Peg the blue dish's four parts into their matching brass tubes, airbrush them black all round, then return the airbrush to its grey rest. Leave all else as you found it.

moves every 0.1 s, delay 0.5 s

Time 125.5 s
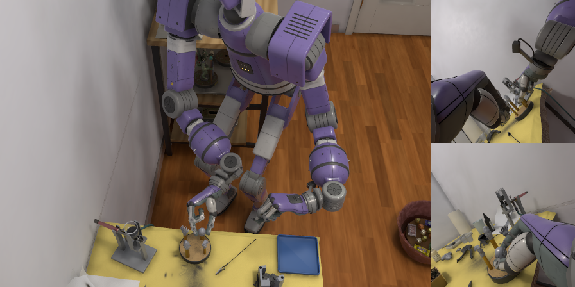C549 R485776406505542410403480486009t516530624i515563626m506545563r490543555e465750512 L526769412430564469567574500000t514462623i519451625m506456568r490459560e581750495

R500489511t500499500i499502500
R499478520t500498500i499502500
R498466528t500495500i500506500m500500502r500499502
R498460530t499493500i500507499m500500504r500499505e484504521
R499464526500500500500t499495500m500499504r500499505
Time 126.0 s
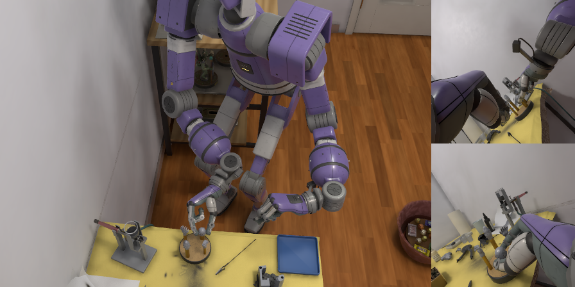C549 R485776406505542410403481486011t516529624i516564626m506545563r490543555e465750512 L526769411430564469567574500000t514462623i519451625m506456568r490459560e581750495

R499473519m500500506r500499505
R499485510m500500506r500499505
Rm500500506r500499505
Ri500499500m500499504r500499504
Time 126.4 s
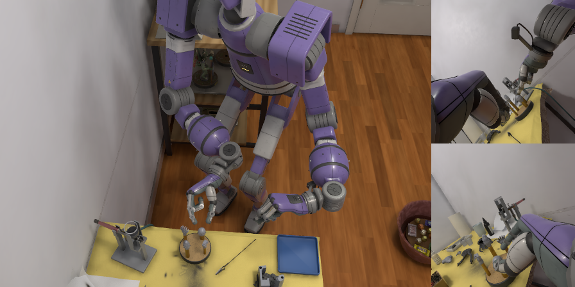C549 R485768413505543410403481485014t516527624i515567626m506545563r490543556e461751518 L526769411430564469567574500000t514462623i519451625m506456568r490459560e581750495

Rm500500502
Rm500500501
R499501499501500501500
R496502498503499502500
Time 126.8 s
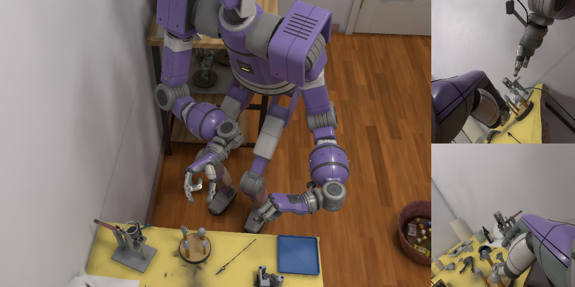C549 R484756421505543410403481485022t515522624i515573625m506544570r490541562e458752524 L526769411430564469567574500000t514462623i519451625m506456568r490459560e581750495

R492504497507499503500
R488506495510498505500e497499501
R484507494513496507500e497500502
R480508494515494508500e495500503 Li499499500
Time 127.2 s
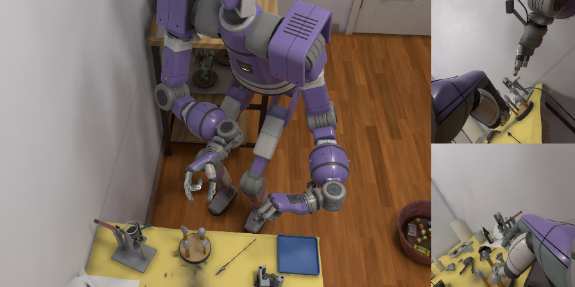C549 R484756421505543410403481485022t515521624i515573625m506544574r490540566e458752524 L526769411430564469567574500000t514462623i519450625m506456568r490459560e581750495

R477508494517493509500e493499502
R474507495519491510500e493498502 Li500499500
R473505495519489511500e492498503
R471502497518487512500e491498503
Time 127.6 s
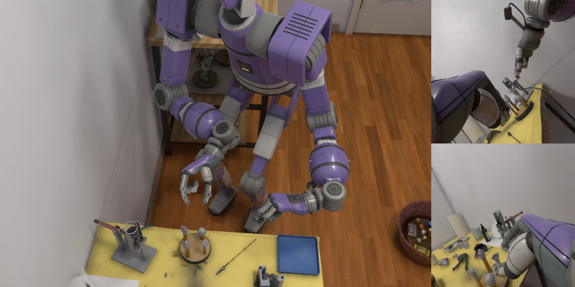C549 R481758420504553415405477481022t515521624i515572625m506544574r490540566e457752523 L526769411430564469567574500000t514462623i519450625m506456568r490459560e581750495

R471499498516485512500e491498504
R470495498514483512500e491498504
R470492499512483513500e491498504
R471489501509483513500e491498504
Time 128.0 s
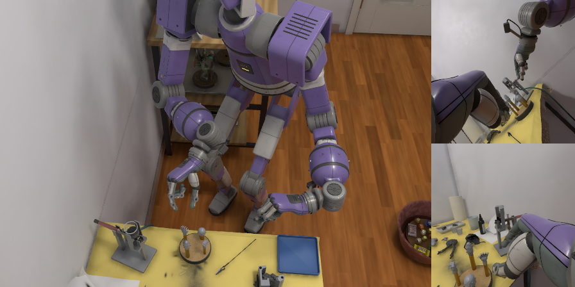C549 R471762418505573431411471464022t515521624i515572625m506544574r490540566e454751524 L526769411430564469567574500000t514462623i518451625m506456568r490459560e581750495

R471486501507482514500e491498504
R473484502505483513500e492498504
R474483502503485513500e492498504 Li500498500
R476482502501486513500e493498504 Li500498500
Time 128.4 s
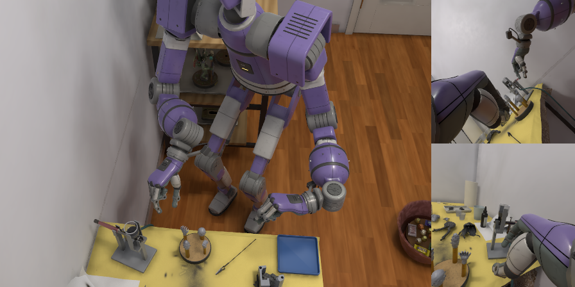C549 R459762418504586450427468439022t515521624i515572625m506544574r490540566e450751525 L526769411430564469567574500000t514462623i518451625m506456568r490459560e581750495

R480484502500489512500e494499504 Li500498500
R482485503499491510500e495499503 Li500498500
R487489502499493508500e497499503 Li500498500
R491492502499495506500e498499502 Li500498500
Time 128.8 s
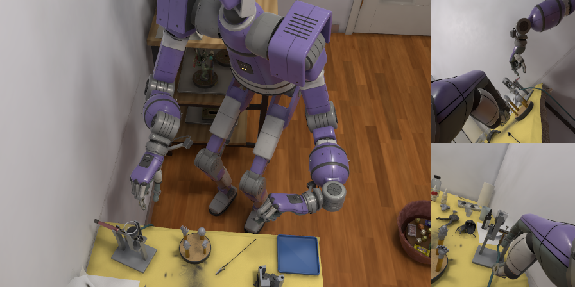C549 R447756419499591458451463421022t515521624i515572625m506544574r490540566e447750527 L526769411430564469567574500000t514462623i518451625m506456568r490459560e581750495

R495495501500497503500e499500501 Li500498500
R498498500500499501500 Li500498500
Li500498500
Li500498500
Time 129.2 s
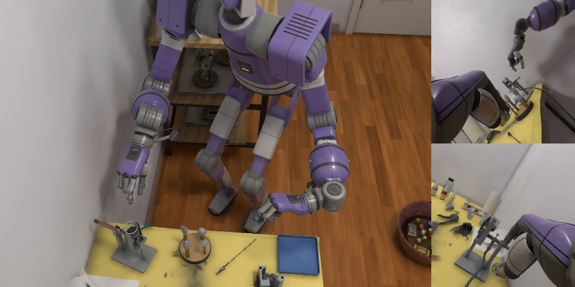C549 R439750419491590457470456415022t515521624i515572625m506544574r490540566e444749528 L526769411430564469567574500000t514462623i519451625m506456568r490459560e581750495

hold
Rt501500500i500501500
Rt520510500i500509501m500498508r500499503
Rt544530490i502539495m498515537r500502523
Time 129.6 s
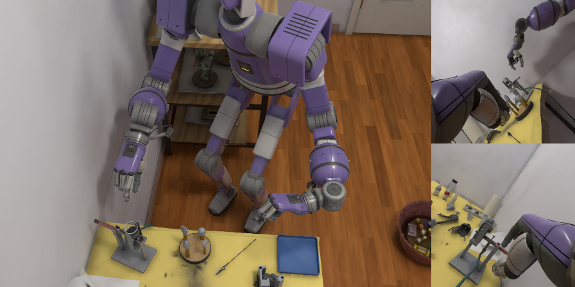C549 R437748420489589456475455414022t515521624i515572625m506544574r490540566e443749529 L526769411430564469567574500000t514462623i519451625m506456568r490459560e581750495

Rt551550474i504558482m496562551r496534551
Rt532562459i509553477m498605522r493587541
Rt497559456i508531481m500591497r492598512
Rt486538472i507513490r497570486
Rt489516487i504508492m501514489
Rt495505496i503506494m500508492r500510491
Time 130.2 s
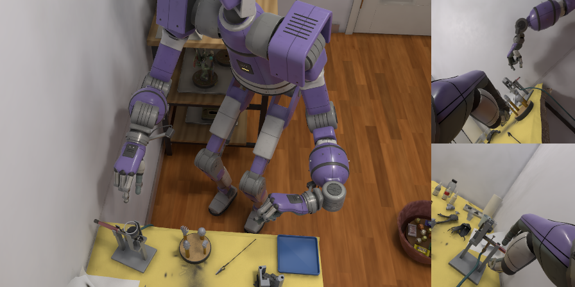C549 R437748420489589456475455414019t535530624i515584626m506542585r490539572e443749529 L526769411430564469567574500000t514462623i519451625m506456568r490459560e581750495

Rt517484509m500506494r500506493
Rt526469515
Rt526467514
Rt520465511r500501499
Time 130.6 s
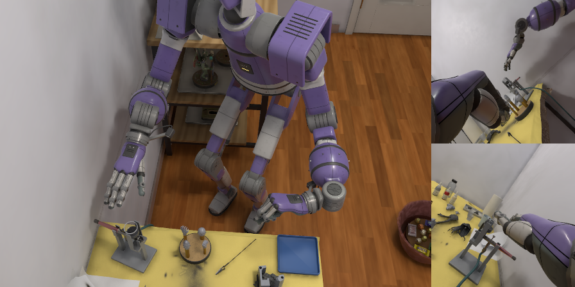C549 R437748420489589456475455414027t561599578i524638603m504645610r482634608e443749529 L526769411430564469567574500000t514462623i519451625m506456568r490459560e581750495

Rt515467506
Rt513469503
Rt507467503
Rt502465504
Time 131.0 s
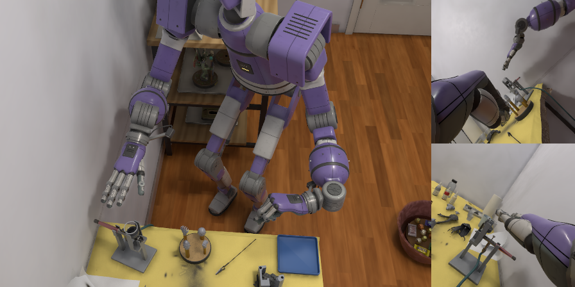C549 R437748420489589456475455414042t571591582i527644597m504653602r482644598e443749529 L526769411430564469567574500000t514462623i519451625m506456568r490459560e581750495

Rt498463503
Rt498464498
Rt494464496
Rt491467495
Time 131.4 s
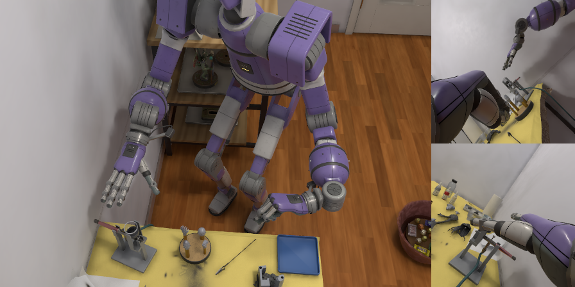C549 R437748420489589456475455414084t593550593i527644597m504653602r482645597e443749529 L526769411430564469567574500000t514462623i519451625m506456568r490459560e581750495

Rt491477498
Rt489486502 Lt500497499e505498500
Rt486493507 Le519492498
Rt483492507 Li500498500e533486495
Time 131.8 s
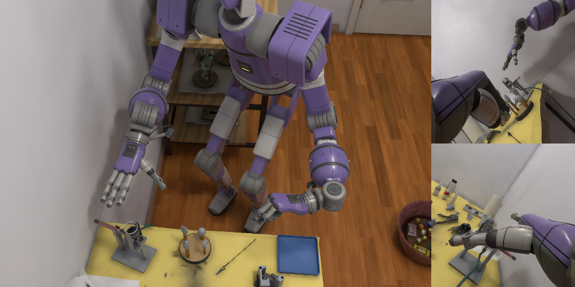C549 R437748420489589456475455414096t595513597i527644597m504653602r482645597e443749529 L526769411430564469567574500000t514462623i519451625m506456568r490459560e581750495

Rt482494508 Le539481492
Rt481496508 Le536480490
Rt478497508 Le533479488
R498501496t483497505 L499499500502498500500e528481489
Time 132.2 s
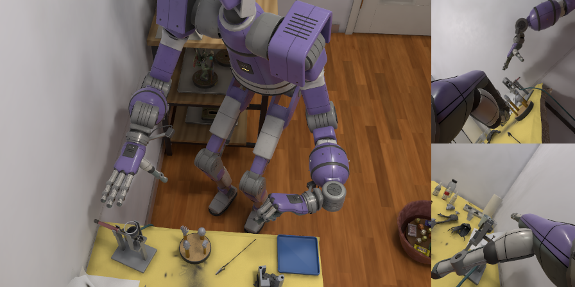C549 R437748420489589456475455414096t585479595i527644597m504653602r482645597e443749529 L526769411430564469567574500000t514462623i519451625m506456568r490459560e581750495

R492503487 L495495500506495501500e518486496
R486504476 L491492499511490501500
R481506466 L486489499517486500500
R480506464 L484487498521482501500
